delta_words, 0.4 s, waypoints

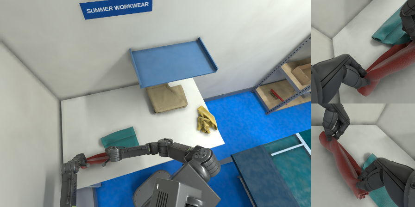R -245 1151 193, -2 96 -27, -59 21 78, 5, tips 13 25 106, 17 42 105, 3 43 106, -10 40 102, -23 40 92. L -401 1150 155, 12 97 -20, 28 -23 -93, 5, tips 12 -25 106, 16 -41 105, 4 -43 106, -11 -39 102, -24 -40 92. Base. Camera 1214, 5 88 47, 100 -6 0

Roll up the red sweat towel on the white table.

R left 9 down 17 away 31 tipnear 3 tipright 2 close 5t501522493i499489495m501495498r500499499l500500500 L left 9 down 16 away 30 tipnear 5 tipright 2 close 5t502479493i500510497m500505498r501501500l500500500 B500500500
